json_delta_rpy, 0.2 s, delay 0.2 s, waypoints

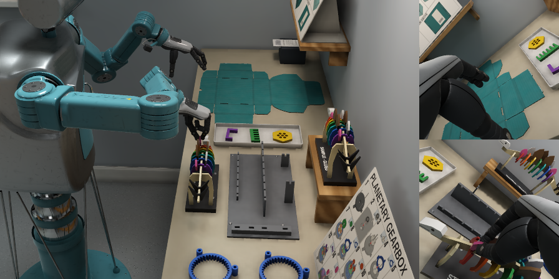R 479 -65 148, 8 4 -100, 97 -23 7, 0, tips 15 39 124, 16 54 125, 7 45 62. L 471 308 187, 21 0 -98, -98 0 -21, 96, tips 15 12 123, 21 -106 124, 4 -106 125. Base. Camera 360 -1424 1013, 9 84 -54, 99 -11 0

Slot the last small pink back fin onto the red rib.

{"right": {"position": {"x": 0.5, "y": 0.1, "z": -4.4}, "rotation": {"roll": 1.2, "pitch": 1.9, "yaw": -2.0}, "thumb": {"thumb_x": 1.0, "thumb_y": 9.5, "thumb_z": -3.0}, "index": {"index_x": 1.7, "index_y": -9.6, "index_z": -3.5}, "middle": {"middle_x": 0.0, "middle_y": 0.0, "middle_z": -0.2}}, "left": {"position": {"x": -0.3, "y": 0.0, "z": -0.5}, "rotation": {"roll": 0.1, "pitch": 0.0, "yaw": 0.0}}, "base": {"forward": 0.7, "left": -0.1, "turn_left": 0.0}}
